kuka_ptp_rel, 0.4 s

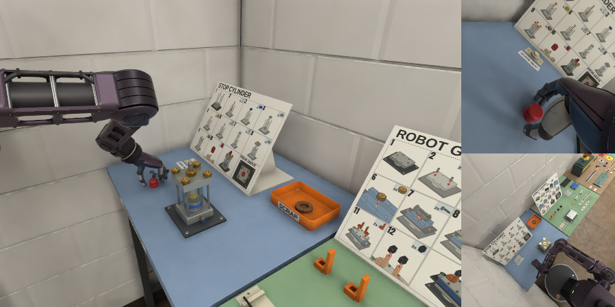R joints 87 2 -126 102 39 -70 122, 446 78 870, 0 0 -100, 100 3 0, 42, tips 12 12 104, 20 67 105, 5 67 105, -9 34 56, -18 33 50. Torso joints 724. Base. Camera 275 -691 1328, 46 77 -44, 86 -52 -1

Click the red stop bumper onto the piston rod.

PTP_REL {A1 -0.07, A2 -0.04, A3 -0.01, A4 -0.17, A5 -0.01, A6 0.08, A7 -0.05}
GRIP(32.1)
SET_thumb({thumb_x 0.1, thumb_y 5.1, thumb_z -0.1})
SET_index({index_x 0.0, index_y -5.6, index_z -0.1})
SET_middle({middle_x 0.0, middle_y -5.5, middle_z -0.1})
